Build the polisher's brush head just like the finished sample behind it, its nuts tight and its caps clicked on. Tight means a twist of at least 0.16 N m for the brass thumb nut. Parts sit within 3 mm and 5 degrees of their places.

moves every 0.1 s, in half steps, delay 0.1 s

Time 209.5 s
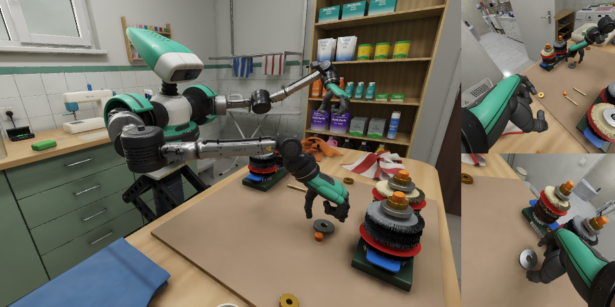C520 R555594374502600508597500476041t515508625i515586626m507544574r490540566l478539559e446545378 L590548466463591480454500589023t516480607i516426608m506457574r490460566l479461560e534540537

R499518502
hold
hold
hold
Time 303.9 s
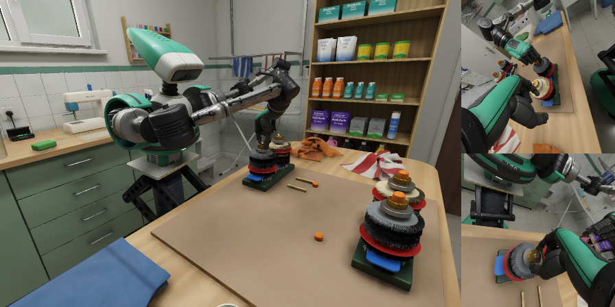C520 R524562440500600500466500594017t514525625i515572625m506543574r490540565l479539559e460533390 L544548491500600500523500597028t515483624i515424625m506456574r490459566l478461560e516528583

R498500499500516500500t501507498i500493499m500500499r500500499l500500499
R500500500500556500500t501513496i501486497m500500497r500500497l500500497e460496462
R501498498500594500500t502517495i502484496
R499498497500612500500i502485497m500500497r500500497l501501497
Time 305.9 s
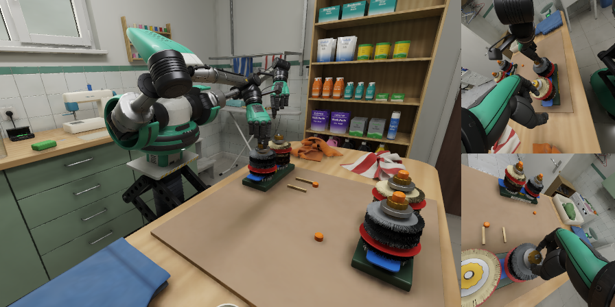C520 R524563439501600500517500401018t511523624i515568625m506545563r490543556l478542551e459503405 L544548491500600500523500597028t515483624i515424625m506456574r490459566l478461560e516528583

R501498498499418502500t502499500i501502500e456496448
R498500499500392500500
R496500498499386502500i500499500
R499500497499386502500i500499500e429534417
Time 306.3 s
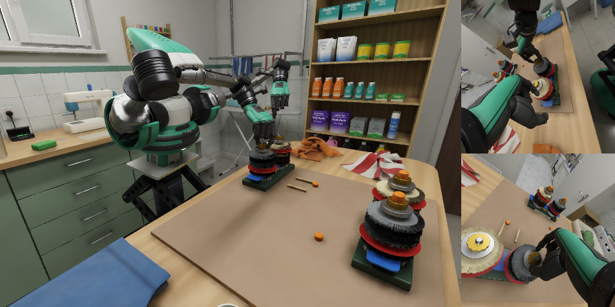C520 R524563439500600500575500434021t513521625i516570625m507544563r490543556l478542551e448505391 L544547491500600500523500597028t515483624i515424625m506456574r490459566l478461560e516528583

R501500498500386500500
R498500499500386500500t500503499
R498502499500388500500e455556450
R501500498500392500500
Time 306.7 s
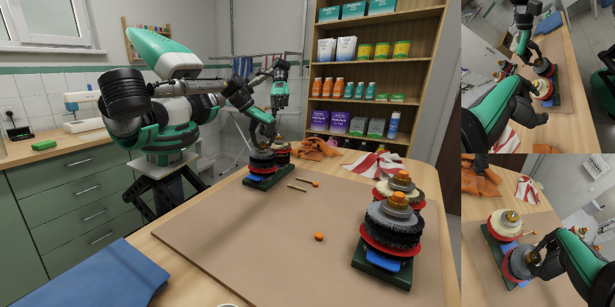C520 R524563439500600499599500510019t513522624i516569625m507544563r490543556l478542551e437515378 L544548491500600500523500597028t515483624i515424625m506456574r490459566l478461560e516528583

R501500498502394501500t499501500
R500500500502416501500t499501500
R500500500503456499500t499500500
R499500502t500499500i500498500
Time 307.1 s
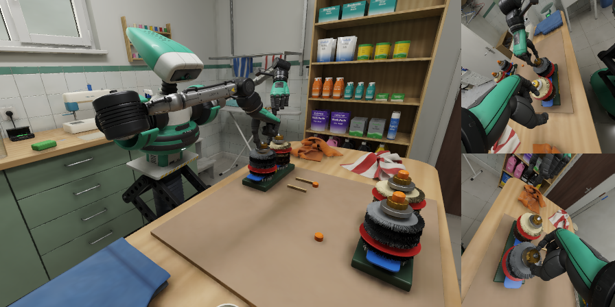C520 R524563439501600500579500562019t513523624i516570625m507544563r490543556l478542551e437524375 L545548491500600500523500597028t515483624i515424625m506456574r490459566l478461560e516528583

hold
hold
hold
hold
hold
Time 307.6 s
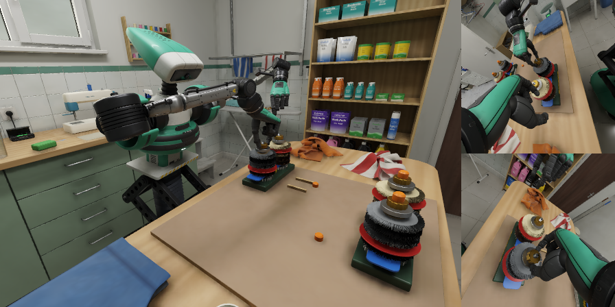C520 R524563439501600500578499562019t513522624i516570625m507544563r490543556l478542551e437524375 L544548491500600500523500597028t515483624i515424625m506456574r490459566l478461560e516527583

R498502499i500498499
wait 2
Ri500497500
hold
R495498502
R491496504499502502500t503502500i500501500m500500511r500498510l501497509
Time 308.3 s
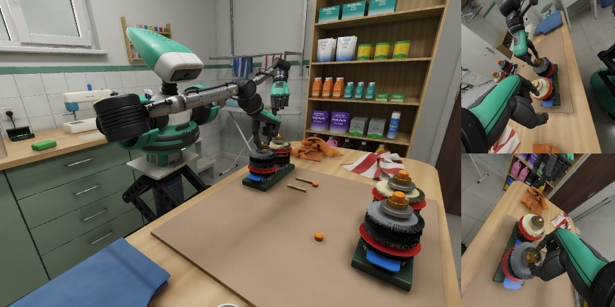C520 R524563439500600500578499562019t513522624i515569625m507544563r490543556l478542551e437524375 L544548491500600500523500597028t515483624i515424625m506456574r490459566l478461560e516527583

Rt503505500i500502500
R495498502500504500500
R497498501500518500500t500504500
R500498500500532500500i500495500
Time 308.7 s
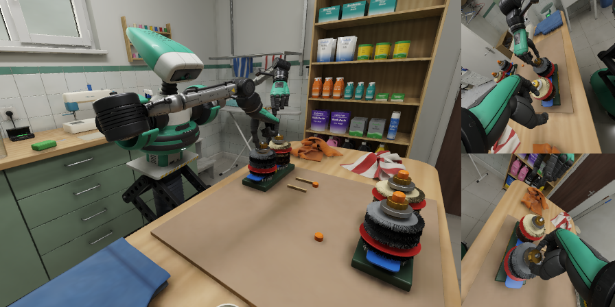C520 R523563439500600500580500559017t515526624i515573625m507544574r490541566l479539560e436523375 L544548491500600500523500597028t515483624i515424625m506456574r490459566l478461560e516527583

R500498500500538500500t501512497i501485497m500500498r500500498l500500498
R500498500500540500500t503522493i503476493m500500497r500500497l501500497
R500498500500540500500t504525491i504474491m500500497
R500498500499540497500t503522493i503476493m500500497r500500497l501501497
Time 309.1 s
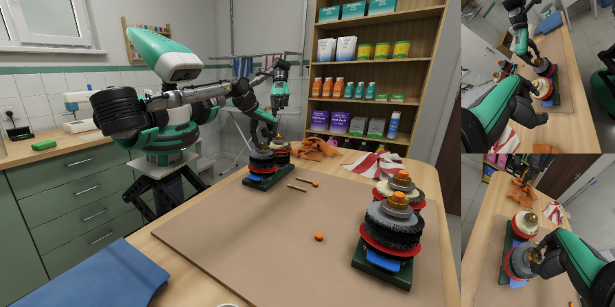C520 R523563440499600500594501535015t514527624i515570625m507544572r490541564l479539558e436519376 L544548491500600500523500597028t515483624i515424625m506456574r490459566l478461560e516527583

R499498502499530497500t503514496i501485496m500500497r500500497
R500498500500520500500t503511498i500488498m500500497l500500498
R500498500500514500500t504513497i501487497m500500497r500500497l500500498
R500498500500514500500t505516496i502484496m500500497l500500498
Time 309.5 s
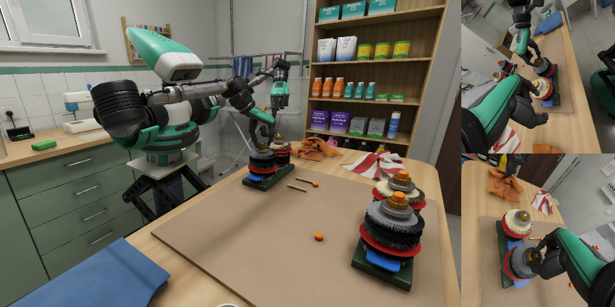C520 R523563440500600500599500516015t513527624i515570625m507544568r490541561l479540555e436517377 L544548491500600500523500597028t515483624i515424625m506456574r490459566l478461560e516527583

R498498499500514500500t505519494i502482495m500500497r500501497l500501498
R498498499500514500500t505522493i502479494m500500497l500501498
R500498500500514500500t506524492i502477493
R500500500500498500500t507526491i503474491m500501498r499501498l500501499
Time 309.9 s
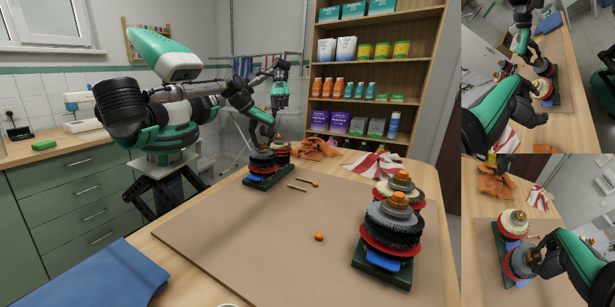C520 R523563440500600500600500508015t513527624i516570625m507544564r490541558l479541552e437516378 L544548491500600500523500597028t515483624i515424625m506456574r490459566l478461560e516527583

Rl500501499
R498498499r500501499
hold
hold
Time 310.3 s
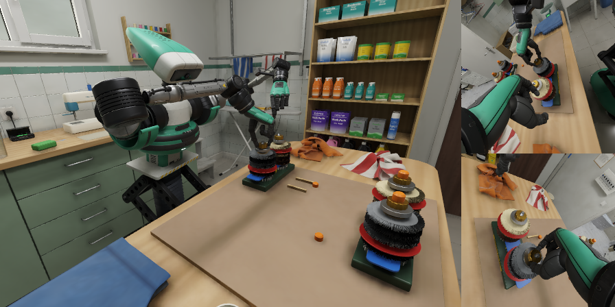C520 R523563440500600500600500509015t514527624i515570625m507545563r490542556l478542551e437517377 L544548491500600500523500597028t515483624i515424625m506456574r490459566l478461560e516527583

R500498500500516500500
R500498500500530500500
R500498500500524500500
hold
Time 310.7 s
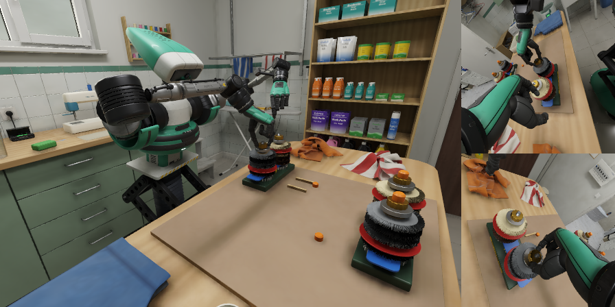C520 R523563440500600500600500495015t512527624i516570625m507545563r490542556l478542551e438515379 L544548491500600500523500597028t515483624i515424625m506456574r490459566l478461560e516527583

hold
Rt509527491i503475492
R498498499500504500500
R498498499500512500500
R498498499500516500500
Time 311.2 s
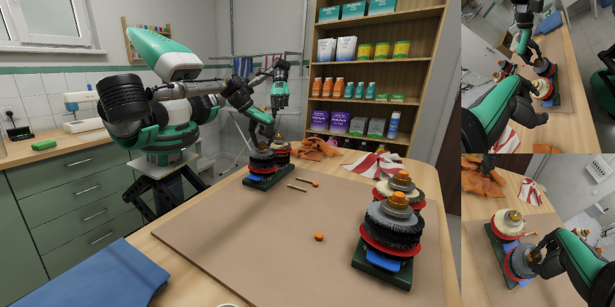C520 R523563440500600501600500492015t513527624i516570625m507545563r490542556l478542551e439515379 L544548491500600500523500597028t515483624i515424625m506456574r490459566l478461560e516527583

R500498500500512500500
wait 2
Rt510527491
hold
R498498499500506500500
